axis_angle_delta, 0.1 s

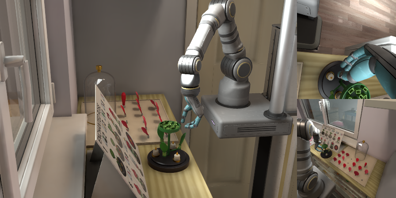R 327 260 136, 41 -30 -86, -66 55 -51, 9, tips 12 28 105, 17 50 105, 3 51 105. Base. Camera 626 1455 711, -13 -92 -37, -99 13 1

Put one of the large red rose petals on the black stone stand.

position: 0.3 -2.1 -0.1; rotation: -0.04 -0.02 -1.00 22.0; gripper: 1.1; thumb: 0.0 -0.1 0.0; index: 0.0 0.1 0.0; middle: 0.0 0.1 0.0
base: 0.0 0.0 0.0
